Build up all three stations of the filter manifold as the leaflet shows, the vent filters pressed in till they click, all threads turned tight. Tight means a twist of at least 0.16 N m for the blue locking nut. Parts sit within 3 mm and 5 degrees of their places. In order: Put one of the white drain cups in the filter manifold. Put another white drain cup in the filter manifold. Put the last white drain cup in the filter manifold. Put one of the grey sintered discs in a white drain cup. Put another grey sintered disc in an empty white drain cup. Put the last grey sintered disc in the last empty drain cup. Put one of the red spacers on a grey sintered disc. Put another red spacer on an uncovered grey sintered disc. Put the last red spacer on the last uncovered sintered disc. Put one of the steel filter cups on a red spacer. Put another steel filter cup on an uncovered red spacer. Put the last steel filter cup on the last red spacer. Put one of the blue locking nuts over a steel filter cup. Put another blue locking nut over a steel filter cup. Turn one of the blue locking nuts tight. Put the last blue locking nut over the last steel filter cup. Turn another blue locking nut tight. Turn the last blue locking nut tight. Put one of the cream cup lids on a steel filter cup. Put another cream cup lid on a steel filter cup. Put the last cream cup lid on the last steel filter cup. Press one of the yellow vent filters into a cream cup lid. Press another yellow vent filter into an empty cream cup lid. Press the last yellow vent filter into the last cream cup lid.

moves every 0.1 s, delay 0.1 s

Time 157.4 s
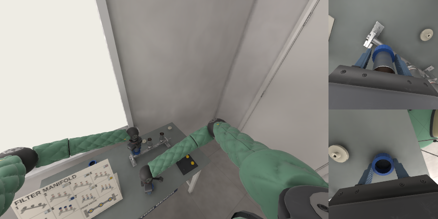C535 R476725328500600500519500402054e583617367 L446703386500600500557500582056e356605307

L500498499500535500500
L500498499500549500500
L500498499500555500500
L500498499500555500490e506485512
L500498499500555500500
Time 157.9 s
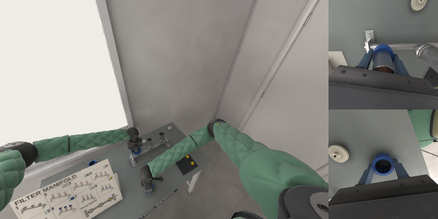C535 R476725328500600500519500402054e583617367 L446703386500600500598500519055e356600310

L500498499500555501500
L500498499500555501500
L500498499500556501500e507488511
L500498499500555501500
L500498499500554501500
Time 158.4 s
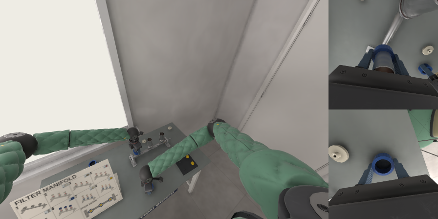C535 R476725328500600500519500402054e583617367 L446703386500600500565500424055e358591314

L500498499500555501500e508489510
L500498499500556501500
L500498499500556501500
L500498499500554501500e508491509
L500498499500554501500
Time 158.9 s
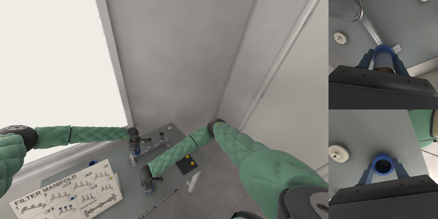C535 R476725328500600500519500402054e583617367 L446703385500600500468500405055e359585318

L500498499500556500500
L500497499500556500500e509492509
L500497499501554501500
L500497499501554500500
L500497499500555500500
